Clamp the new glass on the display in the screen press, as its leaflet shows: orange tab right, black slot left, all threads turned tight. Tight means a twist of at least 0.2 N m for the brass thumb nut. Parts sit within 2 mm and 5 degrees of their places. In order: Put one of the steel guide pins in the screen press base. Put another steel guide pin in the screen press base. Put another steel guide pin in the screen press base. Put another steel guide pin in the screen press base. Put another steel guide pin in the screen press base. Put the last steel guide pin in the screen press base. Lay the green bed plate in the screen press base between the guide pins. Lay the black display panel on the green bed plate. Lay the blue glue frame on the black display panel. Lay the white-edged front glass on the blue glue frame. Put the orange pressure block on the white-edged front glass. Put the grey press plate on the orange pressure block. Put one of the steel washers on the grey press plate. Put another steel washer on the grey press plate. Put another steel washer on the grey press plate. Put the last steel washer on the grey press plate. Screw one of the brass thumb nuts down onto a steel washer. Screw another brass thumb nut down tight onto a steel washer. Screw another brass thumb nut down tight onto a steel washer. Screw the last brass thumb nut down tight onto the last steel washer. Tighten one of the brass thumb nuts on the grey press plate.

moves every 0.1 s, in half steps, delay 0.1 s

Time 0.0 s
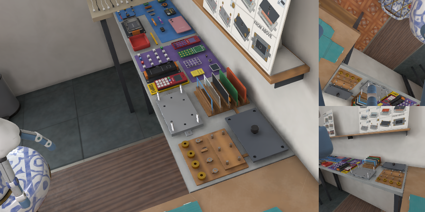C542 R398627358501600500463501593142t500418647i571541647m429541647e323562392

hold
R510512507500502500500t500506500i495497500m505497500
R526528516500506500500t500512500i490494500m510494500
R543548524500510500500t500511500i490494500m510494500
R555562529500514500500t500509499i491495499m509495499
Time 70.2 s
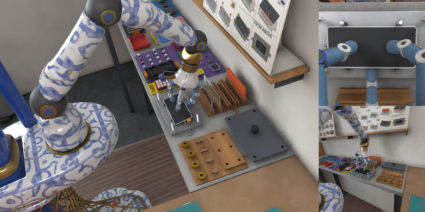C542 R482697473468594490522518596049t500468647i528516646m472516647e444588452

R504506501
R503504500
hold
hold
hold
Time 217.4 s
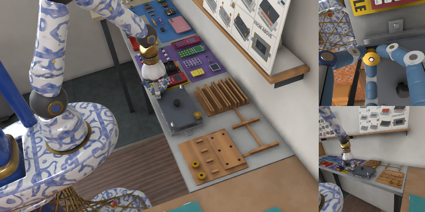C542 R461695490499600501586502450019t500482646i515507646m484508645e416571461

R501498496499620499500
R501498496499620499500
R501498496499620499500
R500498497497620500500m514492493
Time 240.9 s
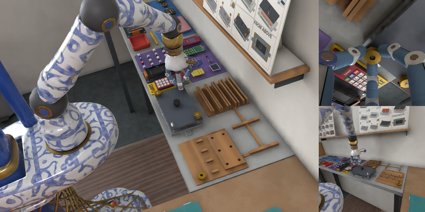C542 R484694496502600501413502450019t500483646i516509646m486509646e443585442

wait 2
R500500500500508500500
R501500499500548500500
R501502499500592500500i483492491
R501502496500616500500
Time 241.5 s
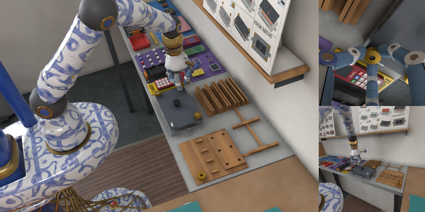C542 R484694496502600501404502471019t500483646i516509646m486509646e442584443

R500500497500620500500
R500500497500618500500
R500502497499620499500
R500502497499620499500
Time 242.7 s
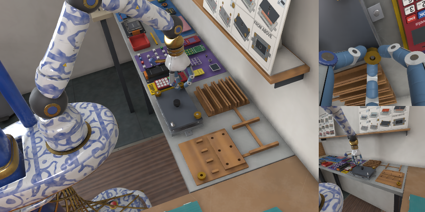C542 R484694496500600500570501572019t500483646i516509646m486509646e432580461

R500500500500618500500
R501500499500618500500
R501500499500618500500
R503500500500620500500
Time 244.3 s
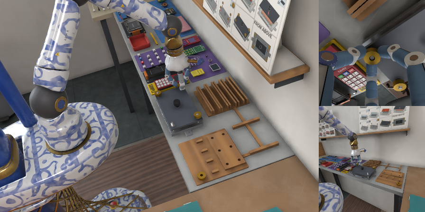C542 R484694496501600501422501437021t500482646i515510647m483509647e418584484

R503500497500406500500t500498500i502500499m499501499
R500500497500384500500t500497500i502501500
R499500499500378500500t500497500i503502500m499502499
R500500500501380501500
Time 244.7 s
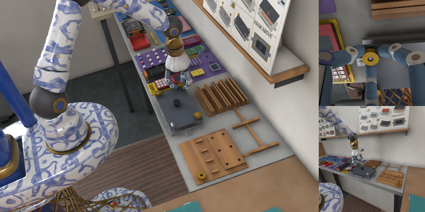C542 R484694496500600501478501402026t500478646i517511646m481510647e421582480

R500502500501382501500i502501500
R500500500501380501500m499501500
R500500500501380501500t500499500i501500500m499501500
R500500500501382501500i501500500
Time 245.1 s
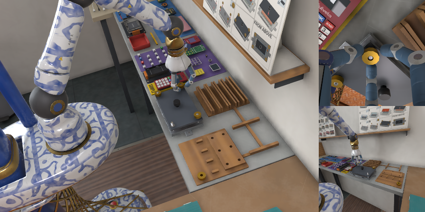C542 R484694496499600501562501421030t500477646i519512646m480511647e425581473

R500500500501382499500
R500500500501382499500i501500500
R497500500500382500500
R500500500500382500500
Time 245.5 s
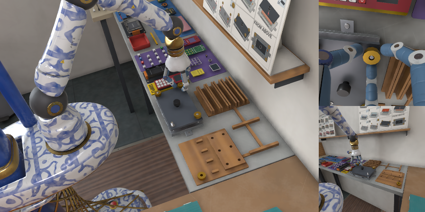C542 R484694496500600501600500497031t500476646i520512646m479512647e428580467

R500498500500382500500
R500498500501382501500
R500500500499382501500
R500502500500382500500
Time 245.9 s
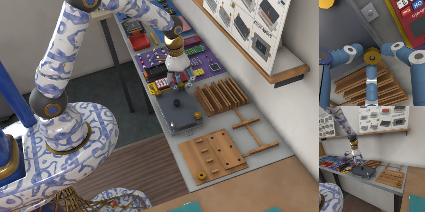C542 R484694496500600500567500575031t500476646i521512646m479512647e431580462

R499500501500382500500
R499500499500382500500
R500500500500382500500
R500500500500382500500
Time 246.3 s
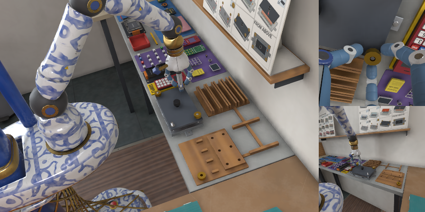C542 R484694496501600500486500599031t500476646i521512646m479512647e434580456

R500500500500382500500
R499500499499382501500
R500498500499382501500
R500500500500380500500
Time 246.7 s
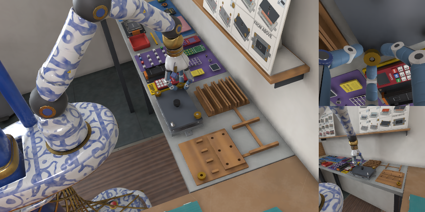C542 R484694496501600500415501553031t500476646i521512646m479512647e438581450

R499500501501380501500t500502500i498499500m503499500
R499500501501382501500t500507500i496498500m504498500
R501500501501390501500t500504500m504498500
R500500500500430500500t500504500i496498500m504498500
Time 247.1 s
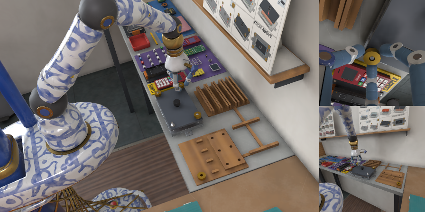C542 R484694496501600501405501469025t500480646i518511646m482511647e442584443

R500500500500472500500t500499500i496498500m504498500
Ri500499500m501500500
Rt500505498i495497497m506497497
R500500500501510499500t500510496i489493494m511494494
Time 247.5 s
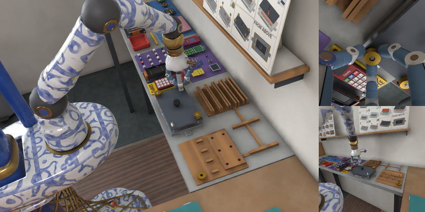C542 R484694496501600501414501450023t500480646i517510647m483509647e444586441

R500500500501550499500t500512495i485491492m515492492
R499500499500592500500
R499498499500614500500i486493492
R501498499500620500500
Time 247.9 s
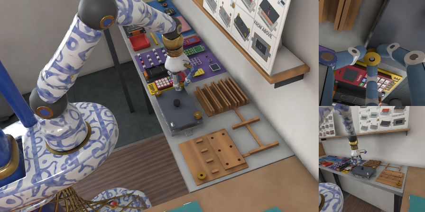C542 R484694496502600501400502493019t500482646i516508646m485509646e442584444

R500498500500620500500i485495493m513491492
R500498500500620500500
R500498500500620500500
R501498499499620501500
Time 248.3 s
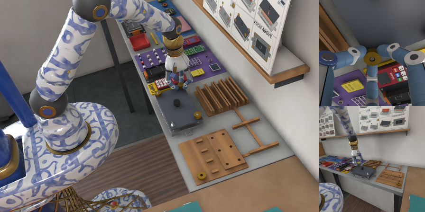C542 R484694496502600501431501572019t500482646i516508646m485509646e438581450

R501498499499618501500
R500498500499618499500
R500498500499618499500
R500498500500620500500
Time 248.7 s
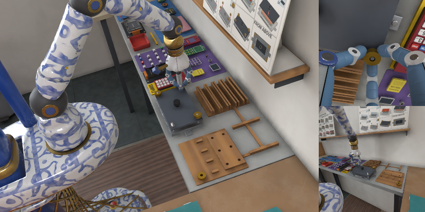C542 R484694496501600499511500599019t500482646i516508646m485509646e434580457

R501498499500618500500
R501498499500620500500i484495492
R501498499500620500500
R501498499500620500500
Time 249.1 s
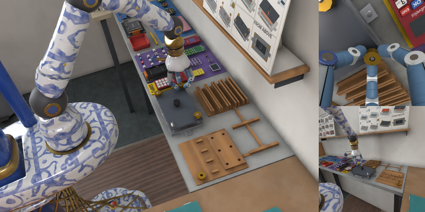C542 R484694496499600500584501555019t500482646i516509646m485509646e431580462

R501498499500620500500
R501498499499620499500
R501498499499618499500
R503498497500618500500
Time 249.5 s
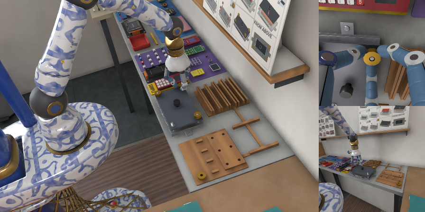C542 R484695496499600501596501470019t500482646i516509646m485508646e428580468

R503498497500618500500
R503498497497620500500i485496493m513492493
R501498499497620500500
R500498497499618499500
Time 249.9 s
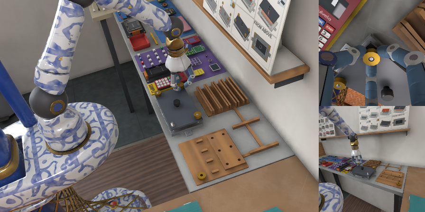C542 R484695496499600502539502408019t500482646i515508646m484508646e425581473

R501498496499618499500
R501498496499618499500
R500496497499620499500
R500496497499612499500t500509496i491497495m512494494
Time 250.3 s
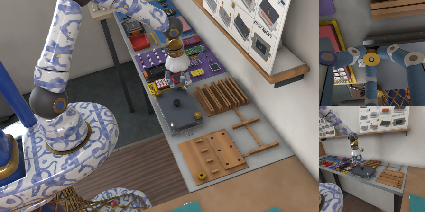C542 R484695496501600502444502417020t500482646i514509646m483508646e420583481

R501498499499568499500t500503499i497499499m504498499
R501496499500514500500t500499500i501500500m499500500
R500498497500452500500t500498500i501500500m499500500
R500500497499406501500t500498500i502500500m499500499
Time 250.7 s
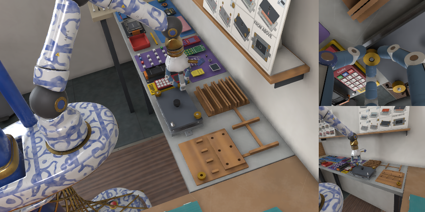C542 R484694496501600501426502432023t500481646i515510646m481509647e419584484

R500500500499386501500t500497500i502501500m500501499
R500500500501380501500t500497500i503502500m499502499
R499500501501380501500t500498500
R499500499501382501500i503501500m499502500
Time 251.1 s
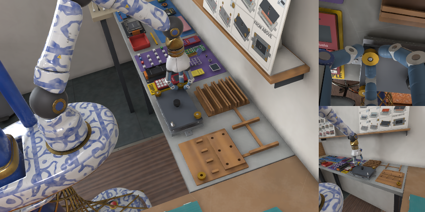C542 R484695496500600501501501400028t500477646i517511646m480510646e422582478

R500500500501382501500t500499500
R500500500501382501500
R500500500501380501500i501500500m500501500
R500500500503382500500
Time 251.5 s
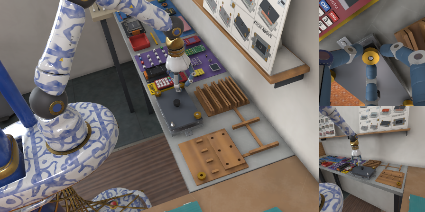C542 R484695496499600501577501436030t500476646i519511646m479511646e426581472

R500500500501382499500
R497500500500382500500
R499498501500382500500
R500498500501382501500
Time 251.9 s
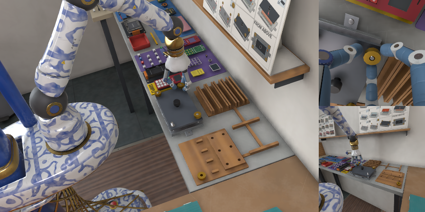C542 R484695496499600500598501519031t500476646i520511646m479512646e429580466

R501500499500382500500
R500500500500380500500
R500500500500380500500
R499500499500382500500
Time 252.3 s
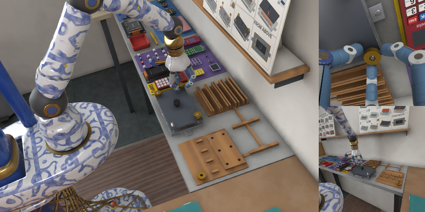C542 R484694496500600500549500587031t500476646i520511646m479512646e432580460

R500500500500382500500
R499500501500382500500
R500500500500382500500
R499500499499382501500
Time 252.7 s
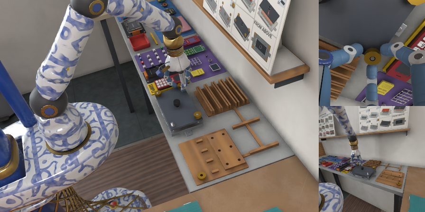C542 R484694496501600500464501593031t500476646i520511646m479512646e435581454

R500500500499382501500
R500500500500382500500
R500500500501382501500
R499500501501382501500t500502500i499499500m502499500
